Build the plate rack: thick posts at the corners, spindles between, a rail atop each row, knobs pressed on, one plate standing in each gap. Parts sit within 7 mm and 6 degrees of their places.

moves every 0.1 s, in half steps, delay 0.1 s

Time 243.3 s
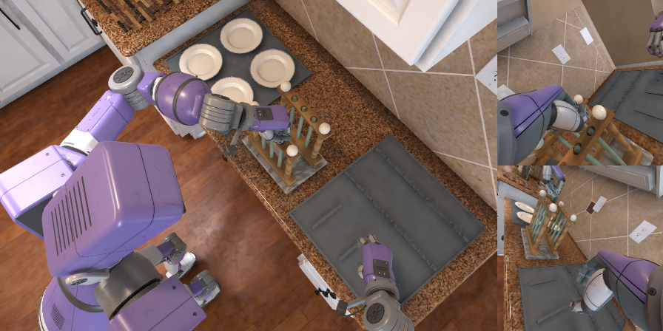C570 R562722269503598517518482597033t515523624i523571626m506571625r490540566e512679181 L511705347523597505405524479000t534435602i521458563m506460564r490462559e416689373

L439498595499500504500e415490525
L439496593
L439494593499500502500
L439496593499500504500
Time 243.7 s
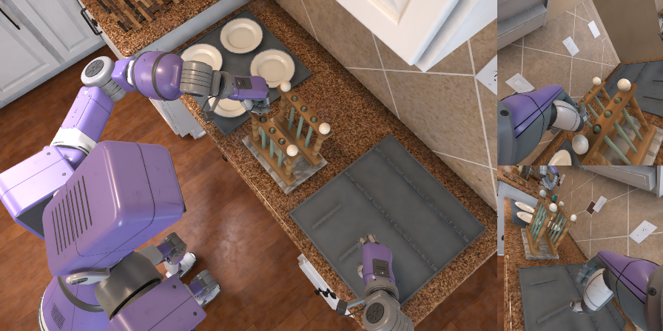C570 R562722269503598517518482597033t515523624i523571626m506571625r490540566e512680181 L498704367522597504405522479000t534435602i521458563m506460564r490462559e398688378

L441498594
L439498595501498503500
L439496595501498503500
L440496591e454486498
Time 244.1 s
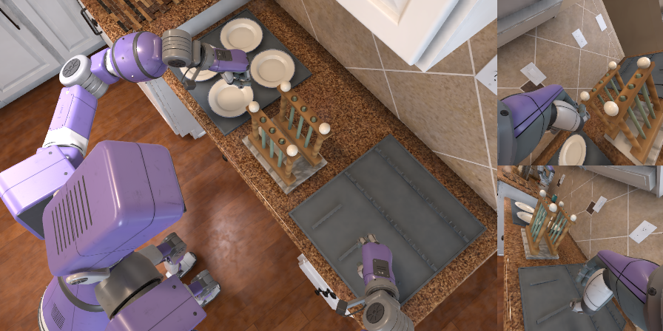C570 R562722269503598517518482597033t515523624i523571626m506571625r490540566e512680181 L485704387520598504405521479000t534435602i521458563m506460564r490462559e384687379

L452498574499500502500
L466498554499500502500
L484498528
L495500509
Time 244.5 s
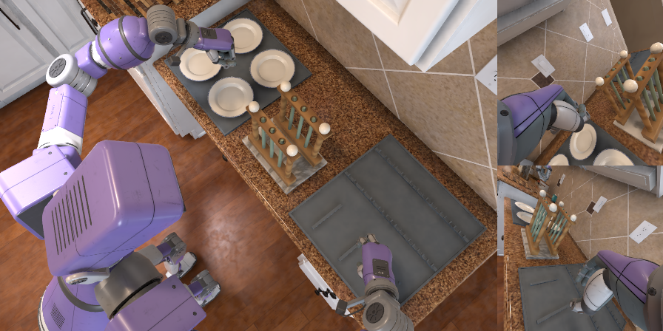C570 R562722269503598517518483597033t515523624i523571626m506571625r490540566e512680181 L476703401519598504404519478000t534435602i521458563m506460564r490462559e376685379

hold
hold
Lt500501502i500502504m500500501
Lt499512511i499506524m500502511
Lt494537523i501488552m499489541r500500502
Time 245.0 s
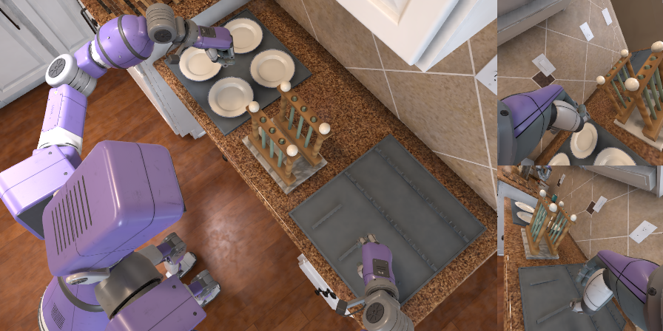C570 R562722269503598517518483597033t515523624i523571626m506571625r490540566e512680181 L476703402519598504404519478000t535436603i520460566m506460564r490462559e376685379

Lt486559521i504450558m500458557r500499505
Lt482560510i505433538m500435547
Lt487542499i502452510m501444521r500499504
Lt492522496i500479497r500498503
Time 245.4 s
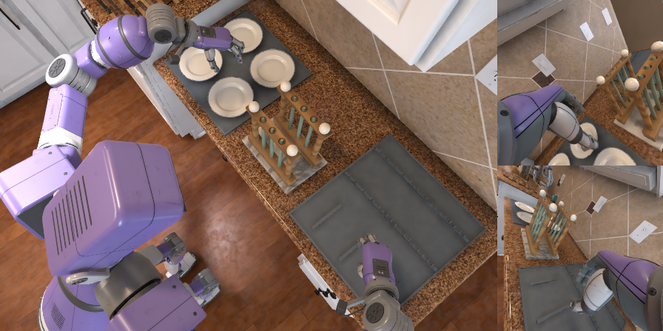C570 R562722269503598517518483597033t515523624i523571626m506571625r490540566e512680181 L476703402519598504404519478072t520498627i524408628m505413626r490461563e376685379

Li500491497m501489499
Li500494498
Lr500500501
B500501500
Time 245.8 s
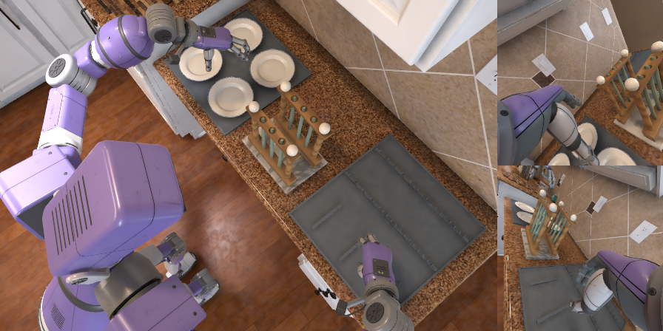C570 R562722269503598517518483597033t515523624i523571626m506571625r490540566e512680181 L476703402519598504404519478096t515512623i524397625m506394625r490460566e376685379

Li500497499 B501505500
B502512500
B503519500
B504525500
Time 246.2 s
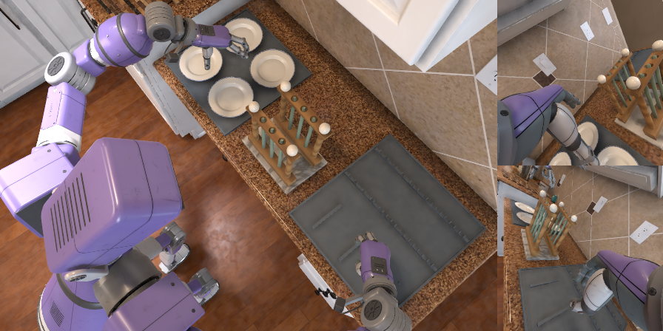C570 R561722271503598517518482597033t515523624i523571626m506571625r490540566e511680182 L475703404519598504404519478096t515512623i524395624m506394625r490460566e375685380

B504529500
B504533500
B505535500
B505535500
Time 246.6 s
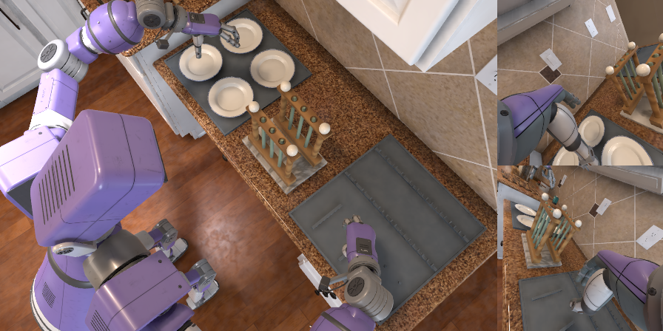C570 R553722282503598517518482597033t515523624i523571626m506571625r490540566e504680192 L467703415519598504404519478096t515512623i524394624m506394625r490460566e368685390

B505535500
B505534500
B505532500
B504528500
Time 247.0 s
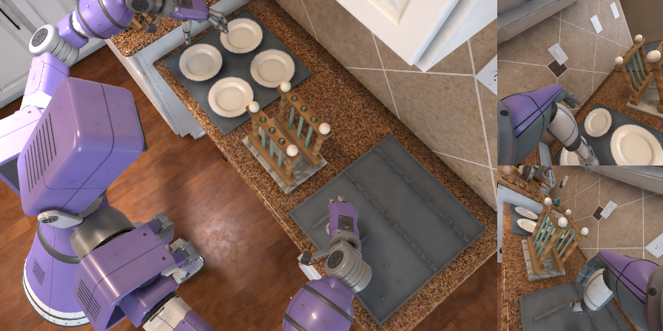C570 R545722295503598517518483597033t515523624i523571626m506571625r490540566e495680205 L458703427519598504404519478096t515512623i524394624m506394625r490460566e359685403

B503523500
B503517500
B502511500
hold
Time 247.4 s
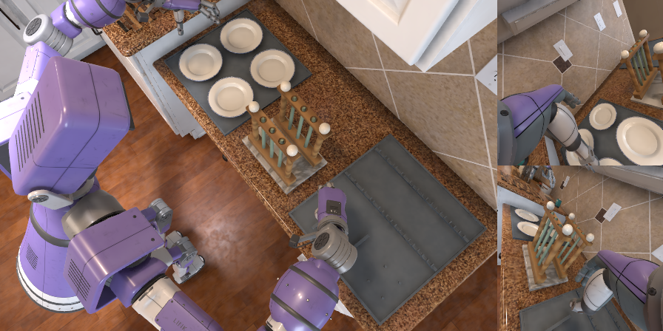C570 R539722303503598517518483597033t515523624i523571626m506571625r490540566e490680213 L453703435519598504404519478096t515512623i524394624m506394625r490460566e353685411

hold
hold
hold
hold
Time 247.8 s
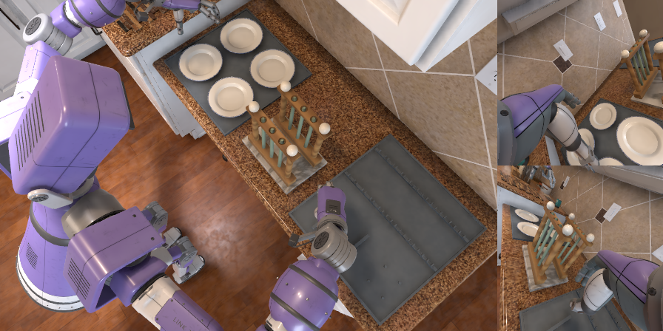C570 R539722303503598517518482597033t515523624i523571626m506571625r490540566e489680214 L453703435519598504404519478096t515512623i524394624m506394625r490460566e353685412

L500510494501496498500t500498501i500502501m500502500
L502522482503490497500t500493501i500508501m500508500
L504536470505484493500t500489501i500512501m500512500
L505546463507480492500t500486501i500512500m500512500
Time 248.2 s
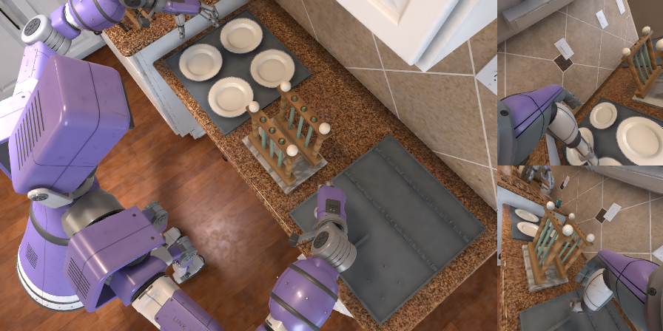C570 R539722303503598517518483597033t515523624i523571626m506571625r490540566e489680214 L453706433520598506406521474094t515509624i524400626m506399625r490460566e351686412

L503550461508478490500i500511500m500512500
L505550457508478490500t500495499i500511500m500512500
L507550458507478492500t500497498i500512500m500512500
L507552458507478492500t500492499i500511500m500512500
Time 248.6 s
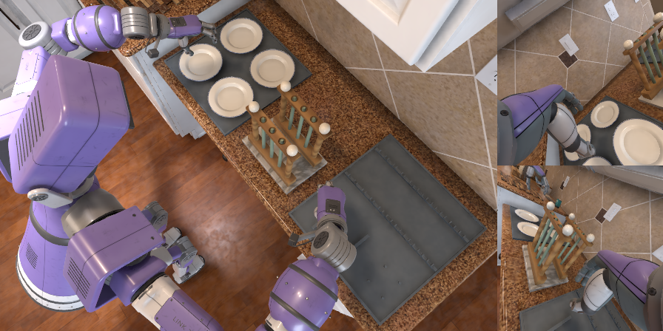C570 R539722303503598517518483597033t515523624i523571626m506571625r490540566e489680214 L454716425525596515413529461066t515496625i524415626m506414625r490460566e347691410

L506550460506478489500t500489500i500512500m500512500
L506550460506478489500t500488500i500512500m500512500
L506548460508478490500t500489500i500513500m500512500
L506550460507478492500t500490500i500506500m500505500
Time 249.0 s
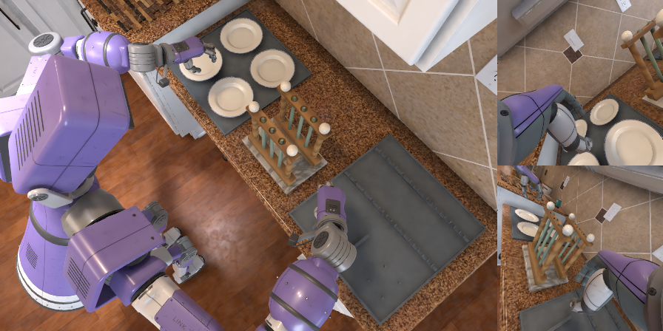C570 R539722303503598517518483597033t515523624i523571626m506571625r490540566e489680214 L456727417529593524422537449039t515484624i524430626m506429625r490460566e348699409

L508552458508476490500t500490500i500505500m500505500e533552486
L508552460508476490500t500496500m500501500
L506548460510478491500t501490498i499508498m500508498r500500499
L506550460509478493500t500498500i500500499m500502500r500499500
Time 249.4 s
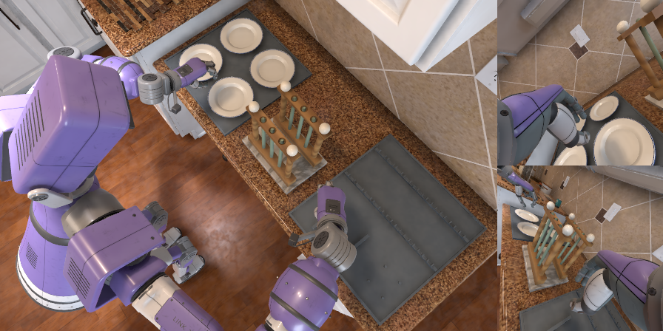C570 R539722303503598517518483597033t515523624i523571626m506571625r490540566e489680214 L457737408530589534435545439023t515474624i524437626m506435625r490460566e355710406

L506550460507478492500t500496499i500501499m500502499r500500499
L507550458507478492500t501482494i499507498m499508497r500500498
L508550460508478490500t499500501i500498501m500499501r500501500
L508550460508478490500t500496499i500501500m500501500e541550457
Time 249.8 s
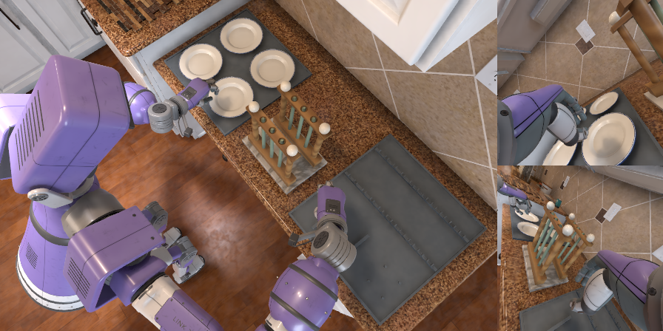C570 R539722303503598517518483597033t515523624i523571626m506571625r490540566e489680214 L458747400530585543448553432004t516462621i523443624m506442623r490460565e363723399

L506550464507480492500t499509503i501494502m501494502e537542460
L506546472506484494500
L505546485503490497500m500497501
L503542497r500499500
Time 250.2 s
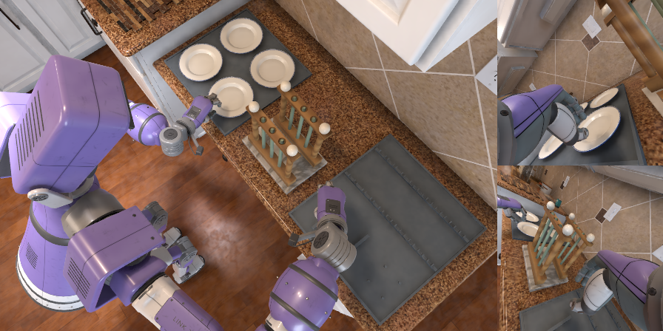C570 R539722303503598517518483597033t515523624i523571626m506571625r490540566e489679214 L460758393528581551461559429016t515469624i524438626m507437625r490460566e370733390

L501534503
L501524503
L502510501
hold
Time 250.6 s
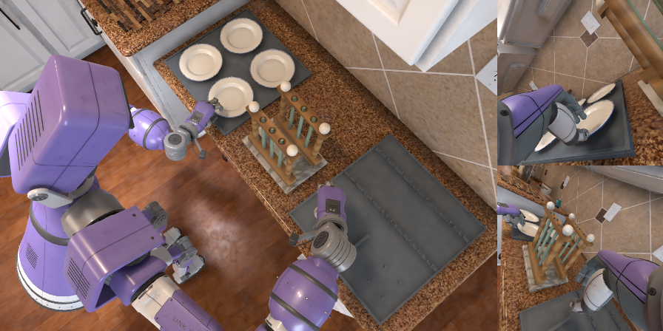C570 R539722303503598517518483597033t515523624i523571626m506571625r490540566e489679214 L460764394528581552462559429018t515470624i524437626m506437625r490460566e370735387

hold
L501506503
L500514506
L503524510
L504530512e504500499
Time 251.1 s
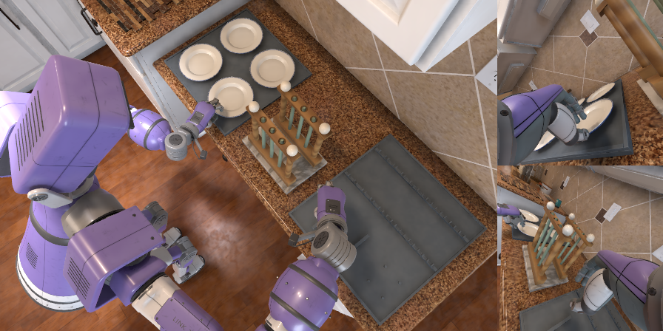C570 R539722303503598517518483597033t515523624i523571626m506571625r490540566e489679214 L460765394528581552462559429018t515470624i524437626m506437625r490460566e370736387

L507524515500498500500
L510516519
L509506516
L506502513
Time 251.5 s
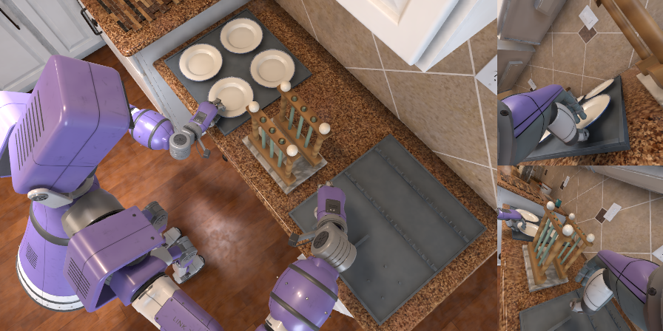C570 R539722303503598517518483597033t515523624i523571626m506571625r490540566e489680214 L462770397527581552462559428018t515470624i524437626m506437625r490460566e371736387

hold
hold
L499502502
Lt500496500i500506500m500505500
hold
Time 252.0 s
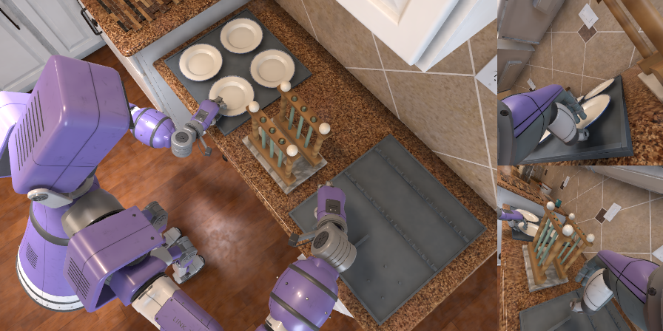C570 R539722303503598517518483597033t515523624i523571626m506571625r490540566e489680214 L463771399527581552462559428017t515469624i524437626m506437625r490460566e371735387

Lt500501501i500507500m500506500
Lt500503500i500507499m500506499
Li500502499m500505500
Lt500498499i500502499m500501499
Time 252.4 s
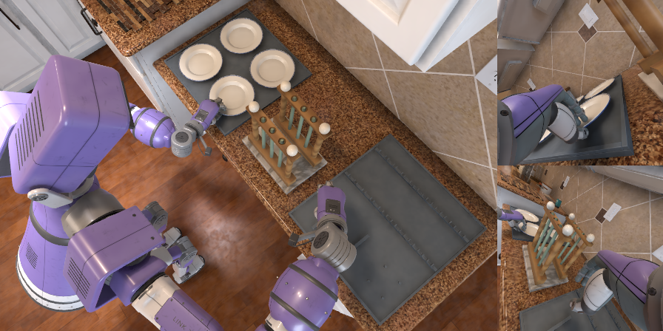C570 R539722303503598517518483597033t515523624i523571626m506571625r490540566e489680214 L463771399527581552462559428009t515468624i524444626m506443626r490460566e371735387

Lt501490498i499503499m500502499r500500499
Lt501491498i499504499m500502498
L502496501t500492498i499505498m500504498r500500498
L503486503t500492498i499506498m499505498r500500498
L504470506t500490498m499505498
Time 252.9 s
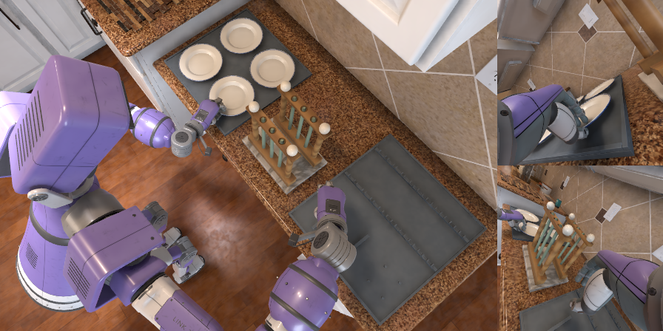C570 R539722303503598517518483597033t515523624i523571626m506571625r490540566e489680214 L463770399527581552462559428006t515467624i524446625m507444625r490459564e371735387

L504458508t501489497r500500499
L505452510t501488496i498506498m500505498r500500499e504482518
L507450511t501488496i498507498m500505498e506480519
L507446511t501488496i498508497m500506497r500500499e507480517
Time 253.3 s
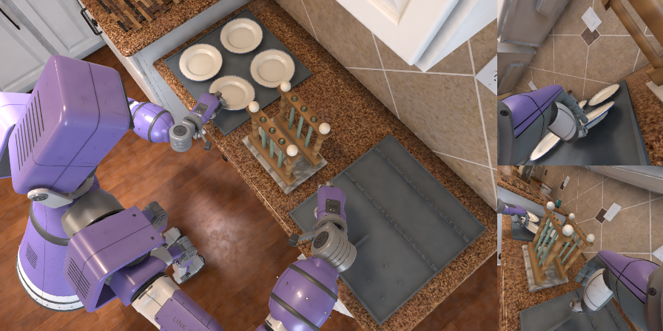C570 R539722303503598517518483597033t515523624i523571626m506571625r490540566e489680214 L464761401527581552462559428002t515463623i524447625m506446624r490459563e372733389

L507438511t502487496i498509497e507480517
L505436510t502486495m499507497e509480518
L504434508502502501500t502485495i498509496r500499499e509480518
L498444495508506503500t502484494i498510495m499508496e505482515
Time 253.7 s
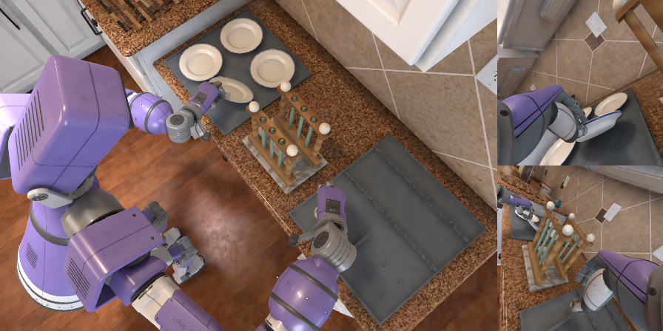C570 R539722303503598517518483597033t515523624i523571626m506571625r490540566e489679214 L465748403527581552462559428000t515462623i523448625m506447624r490459562e373729393

L491462478517510506500
L482482460524514511500t503483494i497511496m500510495r500500499
L478496448528518512500t503482493i496511495m500511494
L474502442529520513500
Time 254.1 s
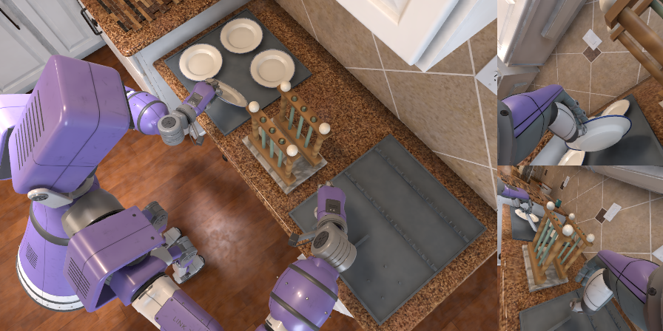C570 R539722303503598517518483597033t515523624i523571626m506571625r490540566e489680214 L462741398528575560453565440000t514461623i524448625m506446625r490459561e374726395

L472504441531522513500t503480492i497513494m499512493e489502500
L472504441531522513500e493500502
L474504442531520513500t504478491i497514494m499513493r500500499e494502498
L474504442531520513500
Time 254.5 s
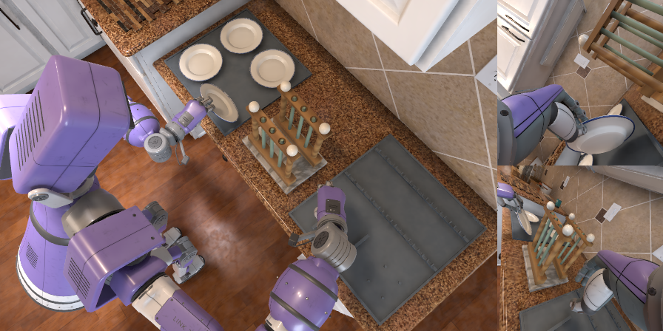C570 R539722303503598517518483597033t515523624i523571626m506571625r490540566e489680214 L457742386531563571439571464000t514461623i525449625m506446625r490459560e371727395

L474504442531522515500t504476489i495514493m498515491e483516488
L472504441531522515500e478522486
L471504443531520513500t504474488m496516490e483516488
L471504443531520513500t505473487m495517490e490508492
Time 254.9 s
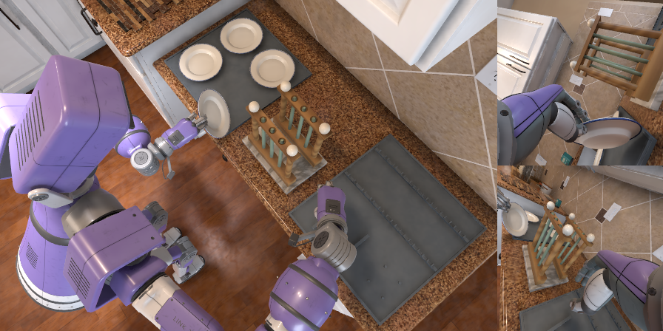C570 R539722303503598517518483597033t515523624i523571626m506571625r490540566e489680214 L451742373537550578428569491000t515462623i527451624m510446626r490459559e368730393

L473504444531520513500t506472486m496518489r500499499e493504495
L475504444531522513500t507471486i493513494e495504496
L477504445531522513500t508470485i492513493m498519488e497504497
L485502448531520513500i494516492
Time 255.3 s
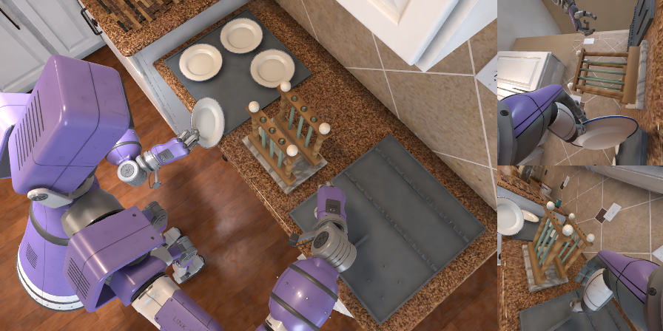C570 R539722303503598517518483597033t515523624i523571626m506571625r490540566e489679214 L446742362546535582422560518000t513461623i521448625m506446626r490458559e367732391

L494500451531520513500t507470484i497520489r500500499
L504498453531522515500t506468483i492519490m498519488
L514496454531522515500
L522496457531522513500t506467482i494520489m498519487e534494501
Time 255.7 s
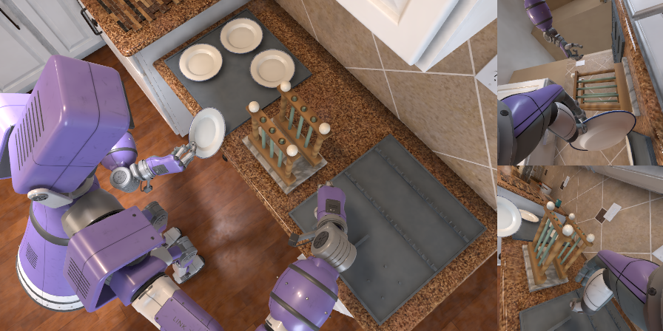C570 R539722303503598517518483597033t515523624i523571626m506571625r490540566e489680214 L445741351555522581421545542000t515461623i524449625m507447625r490458558e368732390

L524496457531520513500t506466481i494521488m497520487e537492503
L524496457531522513500e537492503
L524496457531522513500t507465480i494522488m498521486r500500499e535490502
L523494459531522513500t507464479i494523487
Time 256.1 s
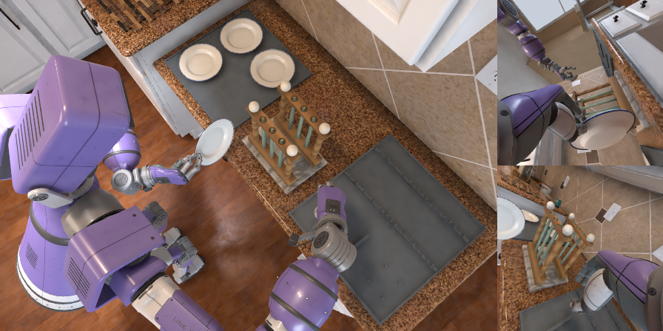C570 R539722303503598517518483597033t515523624i523571626m506571625r490540566e489680214 L451740342566510575426526562000t515461623i523449625m507447625r490458558e375731390

L525492460531522513500t507463478m498522485
L521496465528518512500
L516496472522514510500t508461476i493524486m498522484r500499499
L510496482513510507500
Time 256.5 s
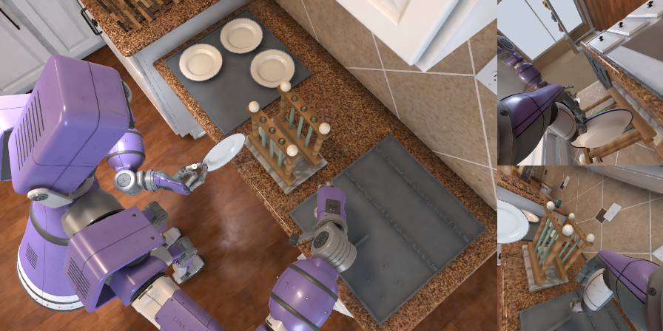C570 R539722303503598517518483597033t515523624i523571626m506571625r490540566e489679214 L456739333575501566434504575000t515461623i524449625m506447625r490458557e382729391

L505498493t508460475m498523484
hold
hold
hold
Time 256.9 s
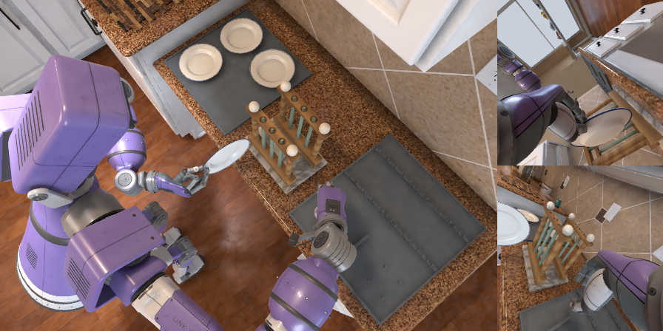C570 R539722303503598517518483597033t515523624i523571626m506571625r490540566e489679214 L457739332577500564436500577000t515461623i524449625m506447625r490457556e384728391

L509496505501496498500
L518492510499492497500e516498497
L527490518497492497500e519492500
L536492523497494497500
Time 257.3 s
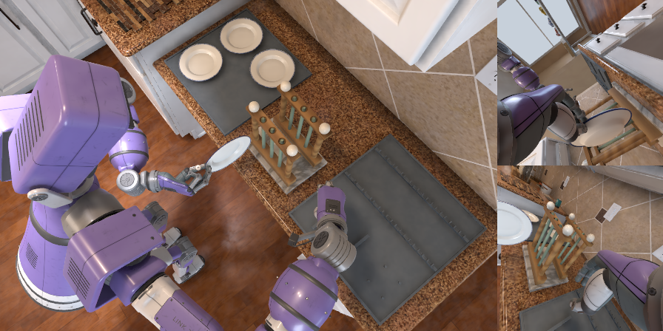C570 R539722303503598517518483597033t515523624i523571626m506571625r490540566e489680214 L459738333575500566434501575000t515461623i524449625m506447625r490457556e386728390

L539494527499496497500
L537498526
L529500521
L518500515
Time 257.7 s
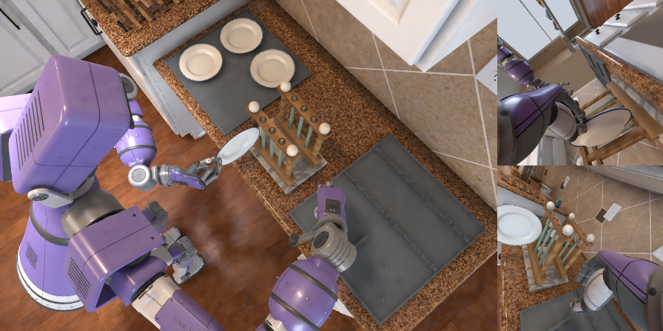C570 R539722303503598517518483597033t515523624i523571626m506571625r490540566e489680214 L467737339573500568432503573000t515461623i524449625m506447625r490457556e388725392

L508500507
hold
hold
L513506505507500492500e508494501
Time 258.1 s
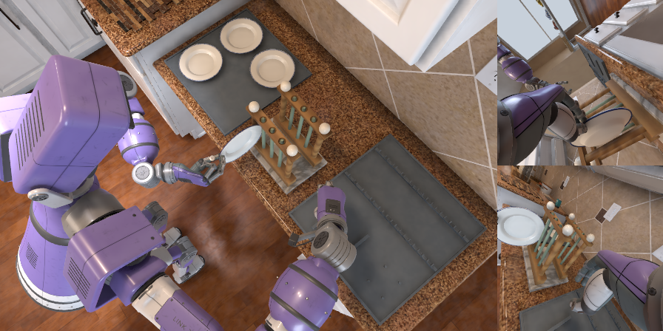C570 R539722303503598517518483597033t515523624i523571626m506571625r490540566e489680214 L469737340573500568432503573000t515461623i524449625m506447625r490457556e388724393

L528512512511502487500
L544512524511502487500
L553508536507498492500
L559504542e521482505
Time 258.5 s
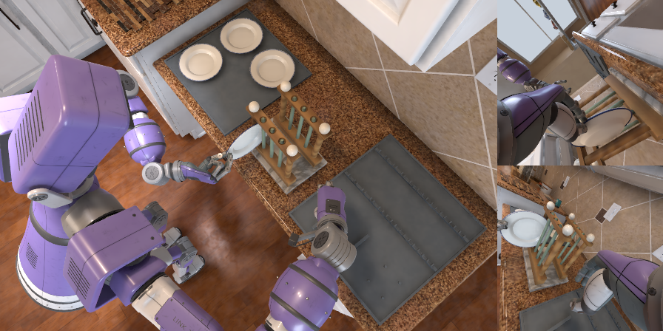C570 R539722303503598517518483597033t515523624i523571626m506571625r490540566e489679214 L476739344573490568432504574000t515461623i524449625m506447625r490457556e390723393

L561502543503496499500e523480506
L556504539500496500500e521484501
L551508535500494500500e518490496
L543512528502492501500e521500488
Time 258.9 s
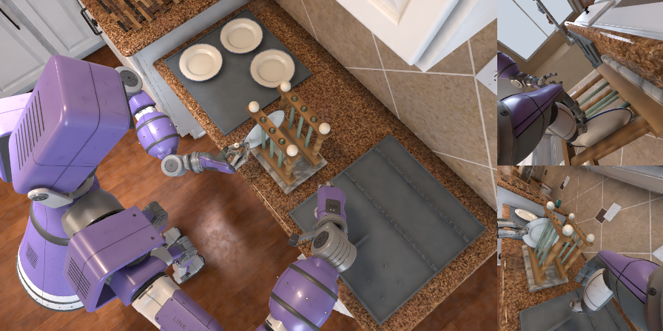C570 R539722303503598517518483597033t515523624i523571626m506571625r490540566e489680214 L488740353571489570430504572000t515461623i524449625m506447625r490457556e394720393

L538514524502488501500e523506483
L530516517500486500500
L519518513500488500500
L509518505
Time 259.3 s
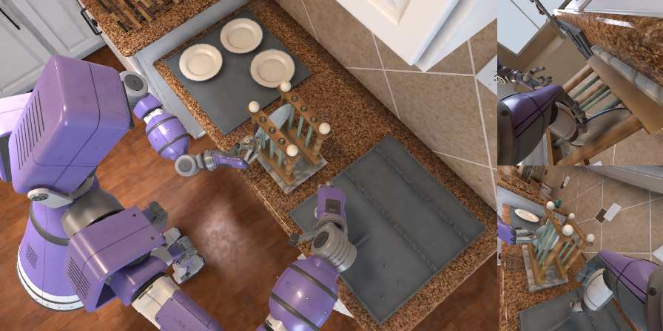C570 R539722303503598517518483597033t515523624i523571626m506571625r490540566e489680214 L495743357565489576424503565000t515461623i524449625m506447625r490457556e399721390

L501512503502498501500
L500506500
Lt507460475i493525485
hold
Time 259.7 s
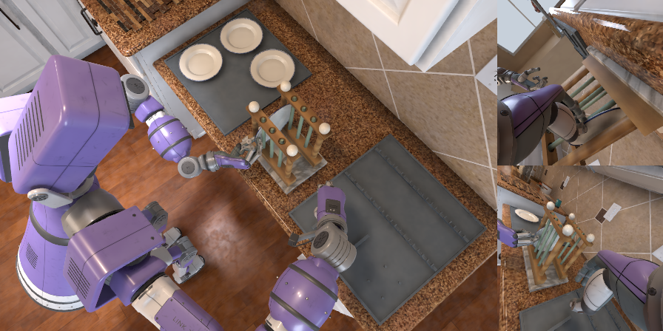C570 R539722303503598517518483597033t515523624i523571626m506571625r490540566e489680214 L496745358563489576423502564000t516461623i524449625m506448625r490457556e399722388

hold
Lt503478490i496513493m499512493
Lt501500500i501500500m500501500
Lt500501500i501499500m499499500
Lt500501500i502498500m498498500
L500502500t500501500i500498500m499498500
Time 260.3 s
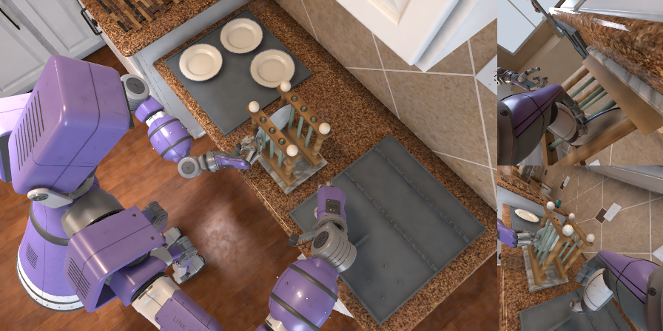C570 R539722303503598517518483597033t515523624i523571626m506571625r490540566e489680214 L496745358563489577423502564001t516464624i523448625m507447625r490457556e399722388

Lt500501500i500498500m500497500
Lt500504500i501493500m500494500r500502504
Lt500504500r500501505
Lr500501505
